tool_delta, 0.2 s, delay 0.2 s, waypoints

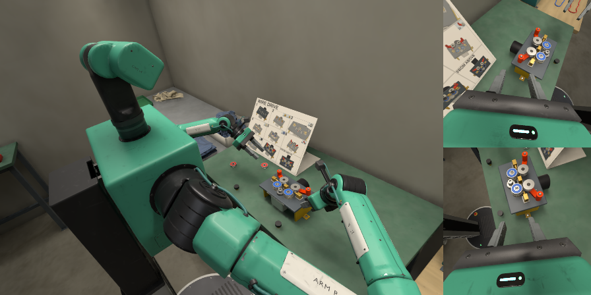R 192 673 580, -27 79 55, 89 0 45, 50. L 52 669 897, 62 66 -42, -57 1 -82, 50. Base. Camera 851, -10 56 82, 98 18 0

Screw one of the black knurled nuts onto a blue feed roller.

R505488518519487473500 L467493442521499481500 B500499500
